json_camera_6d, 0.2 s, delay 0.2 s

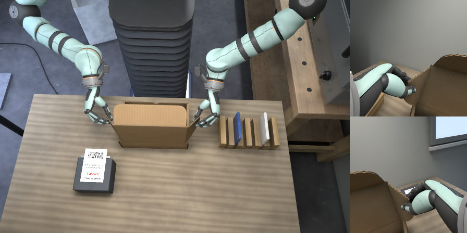R -217 11 861, 63 70 33, -63 72 -30, 0, tips 13 33 104, 18 45 106, 4 43 105. L 70 19 860, -67 66 34, -58 -75 32, 0, tips 13 -34 104, 18 -45 106, 4 -44 104. Camera 977, 1 -39 -92
{"right": {"position": [-0.217, 0.011, 0.861], "rotation": [0.450, 0.017, -0.893, -0.630, 0.715, -0.304], "gripper": 0.000, "thumb": [0.013, 0.033, 0.104], "index": [0.018, 0.045, 0.106], "middle": [0.004, 0.043, 0.105]}, "left": {"position": [0.070, 0.019, 0.860], "rotation": [-0.464, -0.012, -0.886, -0.583, -0.749, 0.316], "gripper": 0.000, "thumb": [0.013, -0.034, 0.104], "index": [0.018, -0.045, 0.106], "middle": [0.004, -0.044, 0.104]}}

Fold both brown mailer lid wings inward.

{"right": {"position": [-0.213, 0.010, 0.861], "rotation": [0.447, 0.024, -0.894, -0.636, 0.711, -0.299], "gripper": 0.000, "thumb": [0.015, 0.049, 0.098], "index": [0.017, 0.032, 0.101], "middle": [0.004, 0.038, 0.102]}, "left": {"position": [0.065, 0.018, 0.861], "rotation": [-0.461, -0.008, -0.887, -0.590, -0.745, 0.313], "gripper": 0.000, "thumb": [0.016, -0.049, 0.098], "index": [0.017, -0.032, 0.101], "middle": [0.004, -0.040, 0.102]}}
